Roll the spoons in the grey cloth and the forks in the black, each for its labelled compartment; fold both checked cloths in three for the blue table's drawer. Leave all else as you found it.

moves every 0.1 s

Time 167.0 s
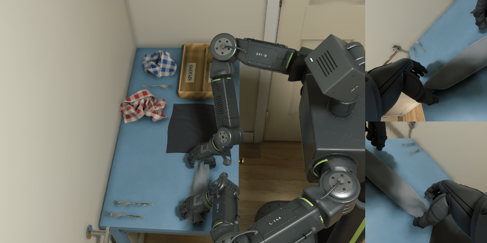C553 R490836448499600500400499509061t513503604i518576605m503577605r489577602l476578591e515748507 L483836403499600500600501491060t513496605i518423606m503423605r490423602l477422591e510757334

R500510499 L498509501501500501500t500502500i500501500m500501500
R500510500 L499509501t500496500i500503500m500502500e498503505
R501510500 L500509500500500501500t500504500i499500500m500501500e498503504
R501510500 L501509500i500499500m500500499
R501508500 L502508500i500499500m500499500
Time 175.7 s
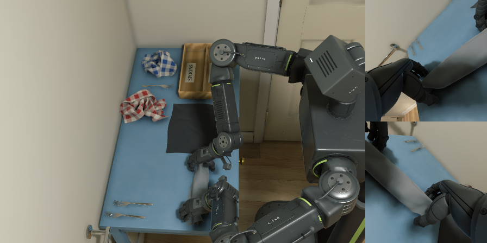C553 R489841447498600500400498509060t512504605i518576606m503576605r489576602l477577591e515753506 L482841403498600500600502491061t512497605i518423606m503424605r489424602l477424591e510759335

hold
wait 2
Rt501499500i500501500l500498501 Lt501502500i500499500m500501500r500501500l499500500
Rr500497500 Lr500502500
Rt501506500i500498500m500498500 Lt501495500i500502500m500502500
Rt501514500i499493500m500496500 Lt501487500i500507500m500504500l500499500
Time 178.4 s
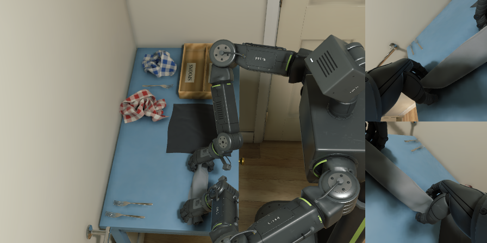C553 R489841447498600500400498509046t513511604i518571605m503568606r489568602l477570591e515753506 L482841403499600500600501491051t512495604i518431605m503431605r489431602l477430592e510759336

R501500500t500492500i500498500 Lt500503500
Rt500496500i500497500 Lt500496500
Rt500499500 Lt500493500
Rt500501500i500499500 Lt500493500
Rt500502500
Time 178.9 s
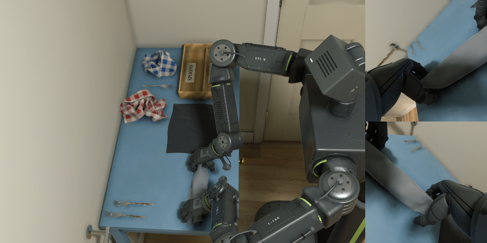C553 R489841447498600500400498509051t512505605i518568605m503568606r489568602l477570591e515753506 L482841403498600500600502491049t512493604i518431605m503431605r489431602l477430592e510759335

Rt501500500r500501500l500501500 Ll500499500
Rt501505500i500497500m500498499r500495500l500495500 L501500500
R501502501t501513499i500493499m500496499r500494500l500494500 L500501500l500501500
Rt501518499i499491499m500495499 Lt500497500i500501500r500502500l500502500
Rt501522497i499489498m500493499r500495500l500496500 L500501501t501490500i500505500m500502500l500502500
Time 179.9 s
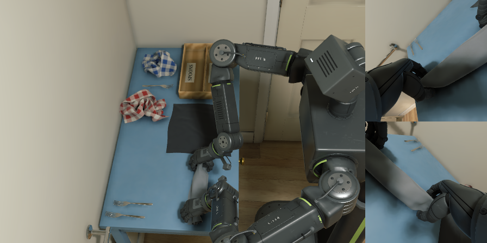C553 R489841447498600500400498509037t513516604i517566605m503566605r489566603l477567591e515753506 L482841403498600500600502491035t513482604i518435605m503434605r489433603l477432592e510760336

Rt499488500i500502500 Lt499509501i500495501
Rt499490500i500499500 Lt500507501i500499500
Rt499494500r500499500l500499500 Lt500503501m500501500r500501500l500501500
R501502500t500501500m501500500r500496500l500496500 Lt500499500r500505500l500505500
Rt501510500i500497500m500498500r500495500 Lt500492499i500503500m500502500
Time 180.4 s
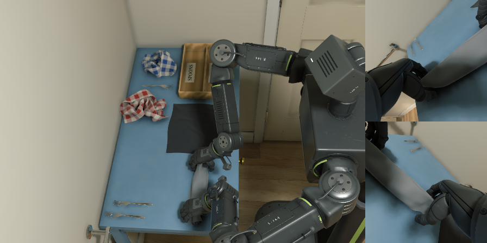C553 R489841447498600500400498509045t512509604i517567606m504567605r489564603l477565591e515753506 L482841403498600500600502491040t513486604i518433605m503434605r489436602l477434592e510759336

Rt501518498i500493499m500496499l500497500 Lt501485497i500507499m500504499r500504500l500504500
Rt502525496i500489498m500494499 Lt502478495i500511499m500505499r500502500l500502500
Rt502523495i500490498m500494499r500498500l500498500 Lt500505501i500501500m500501500r500498500l500498500
Rt500493502i500503501m500500501r500503500l500502500 Li500497501
Rt499485503i500507501m500503501 Li500494501m500498501
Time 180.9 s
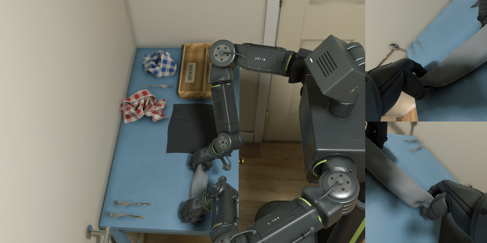C553 R489841447498600500400498509021t513526603i517558605m503561604r489562603l477564591e515753506 L482841403498600500600502491029t513479604i518437605m503437605r489436602l476434592e510760336

Rt499483503i501509501 Lt499510501
Ri501506501m500503501 Lt499508501i500499500
Rt499491501i500502501
Rt499496501i500497500m500498500r500497500l500498500 Lt499502501i500503500m500502500r500502500l500502500
Rt500504500m500499500r500495500l500495500 Lt500496500i500502500r500506500l500506500
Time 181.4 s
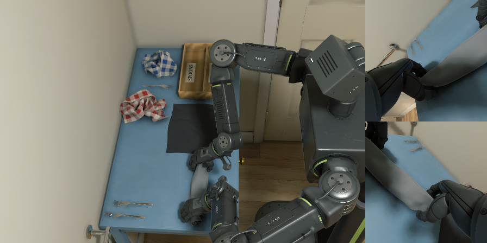C553 R489841447498600500400498509034t513517604i518564606m504563605r489563603l477564591e515753506 L482841403498600500600502491034t513483605i518437605m503437605r489437602l476435592e510759336

Rt501514498i500493499m500496499 Lt501489498i500505499m500503499
Rt502521495i499490498m500495499r500497500 Lt501482495i500509498m500505498r500505500l500505500
Rt502521494i499491498m500494499r500498500l500498500 Lt500499500i500503500m500503500r500501500l501500500
Rt501515495i500491498m500494499r500496500l500496500 Lt499503501m500500501r500503500l500503500
Rt500504499i500495500r500495500l500496500 Lt500498500i500502500m500502500r500503500l500503500
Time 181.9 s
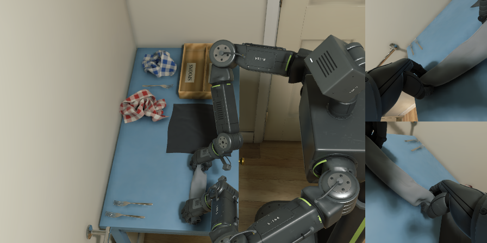C553 R489841447498600500400498509004t515538599i517554604m504556604r489557603l477558591e515753506 L482841403498600500600502491021t513475603i518442605m503441605r489443602l477441592e510760336

Rt499497502i500499500m500498500l500496500 Lt501489497i500506499m500504499r500504500l500504500
Rt499497502i500499500m500499500r500496500l500496500 Lt501487497i500507499m500505499l500503500
Rt499497502m500499501 Lt501487496i500508498m500505499r500502500l500503500
Rt500500501 L501500500t501491497i500506498m500504499r500503500l500503500
Rt501507497i500495499m500497500r500498500l500499500 Lt501492497i499506498m500504499r500504500l500503500
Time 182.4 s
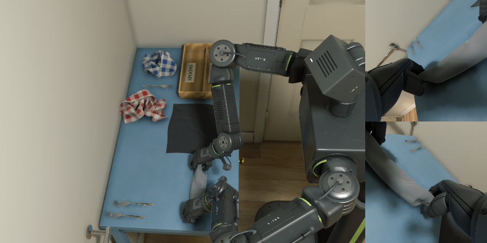C553 R489841447498600500400498509006t514535602i517553604m504554604r489552603l477554591e515753506 L482842403498600500600502491001t514462600i518449603m503447604r489447602l476446592e510760336

Rt501511495i500493498m500496499l500498500 Li499506499l500503500
Ri500493498m500496499r500498500 Lm500503500
Lt501493497i500507498m500503500r500502500l500502500
Rt501509497 Lt501492497i500508498m500504500
Rl500499500 Lr500502500l501502500
Ri500493498m500497499r500499500
Rt501510496i500492498l500499500 Lt501490496i500509497m501504499r500502500l500502500
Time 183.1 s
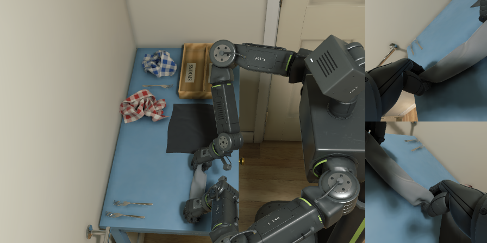C553 R489841447498600500400498509001t514538601i518552604m504551604r489550603l476551591e515754506 L482841403498600500600502491000t514462601i518449605m503450604r489452602l477450592e510760336

Rm500496499r500498500l500499500 Ll500502500
hold
Ri499491498 Li499510497r500501500
Rl500499500
Rm500496499
Rt501511495 Lt501489495m500504498
Ri500491497m500496499r500499500l501499500 Ll500501500
Rt501512495
hold
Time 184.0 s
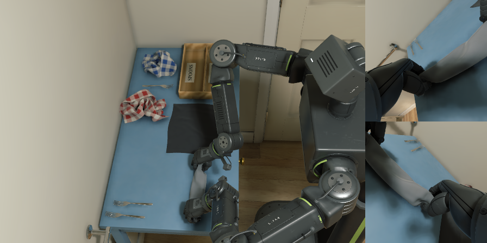C553 R489841447498600500400498509001t514538602i518552605m503550605r489547603l477549591e515753506 L482841403498600500600502491000t514462601i517449605m504450604r489454602l477453592e510760336

Ri499490497 L501500500
R501500500m500495498l500499500
R501499500 L501498500
R501497501t501513494r500499500 L501496500r500501500
R501494501 L501493500
R501491501 L501491500
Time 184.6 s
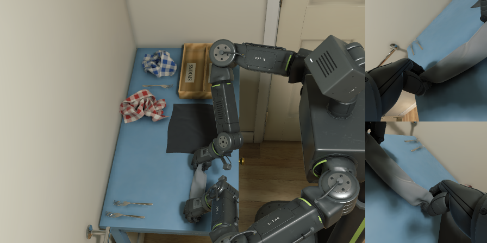C553 R489841447498600500400498509000t514538602i517552605m503550604r489547603l477548591e515753506 L482840403498600500600502491000t514462601i517449605m504451604r489454602l477453592e510759335

R501489500 L501490500
R501489500 L501489500
R500487500 L500487501
R498483500 L499483501
R495479501 L497479502500500499500e499484499
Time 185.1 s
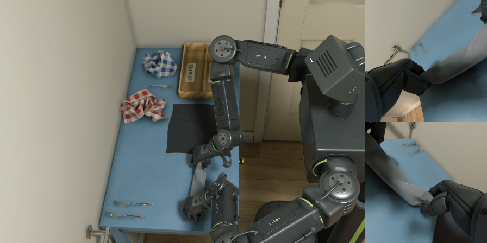C553 R489836447498600500400498509000t514538602i517552605m503550604r489546603l477548591e515749507 L482836403498600500600502491000t514462601i517449605m504451604r489455602l477453592e510756334

R492475501500500499500 L496475502
R492476501 L495475502
R492479501 L495479502500500499500
R495486501500500499500 L497486501
R498492500
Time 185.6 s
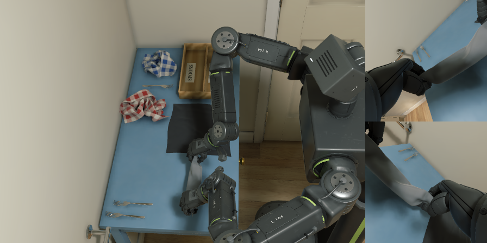C553 R485827447499600500400499509000t514538602i517552605m503550604r489546603l477548591e516743509 L480827404500600500600500491000t514462601i517449605m504451604r489455602l477453592e510750333

hold
hold
hold
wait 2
R498499501500499500500 L500499501
R495498502 L498498503500499500500
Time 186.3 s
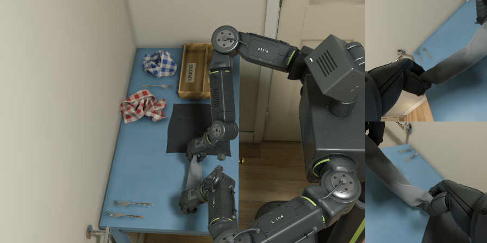C553 R485826447500600500400500508000t514538602i517552605m503550604r489546603l477548591e516742509 L479826404500600500600500491000t514462601i517449605m504451604r489455602l477453592e510750333

R490496504500498500500 L496496505500498500500
R486495506500497500500 L493494508500497500500
R480493509500496500500 L491493510500496499500
R475491510500495500500 L488491512500495499500
R470489512500494500500 L486490514500494499500
